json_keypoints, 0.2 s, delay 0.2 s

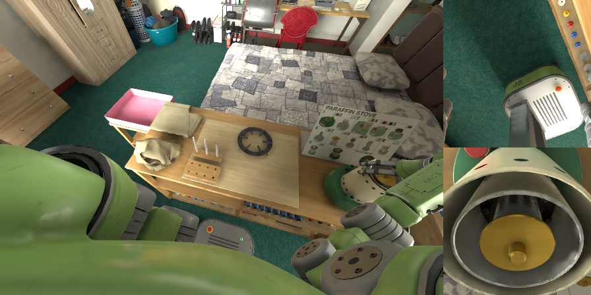R 468 -556 217, 18 -6 -98, 26 97 -1, 126, tips 19 -85 140, 18 85 140, -18 86 139, -18 -85 140. L 84 527 50, 0 0 -100, 87 -50 0, 126, tips 18 74 147, 18 -74 147, -18 -74 147, -18 74 147. Base. Camera 98 17 779, 51 14 -85, 26 -97 0
{"right": {"points": [446.6, -549.1, 334.5, 449.4, -626.5, 217.3, 487.3, -485.4, 216.0], "thumb": [18.7, -84.9, 139.6], "index": [18.4, 84.5, 139.8], "middle": [-18.4, 85.7, 138.9], "ring": [-18.4, -85.0, 139.5]}, "left": {"points": [83.3, 526.4, 169.8, 146.9, 490.5, 49.7, 20.1, 563.1, 49.8], "thumb": [18.4, 74.0, 146.6], "index": [18.4, -74.1, 146.5], "middle": [-18.4, -74.1, 146.5], "ring": [-18.4, 74.1, 146.5]}, "base": [0.0, 0.0, 0.000]}

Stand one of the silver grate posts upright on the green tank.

{"right": {"points": [446.8, -549.6, 344.4, 449.6, -627.1, 227.3, 487.5, -486.0, 225.9], "thumb": [18.7, -87.3, 138.7], "index": [18.4, 86.9, 138.4], "middle": [-18.4, 87.2, 138.4], "ring": [-18.4, -87.5, 138.0]}, "left": {"points": [83.3, 526.6, 169.7, 146.9, 490.6, 49.8, 20.1, 563.2, 49.7]}}
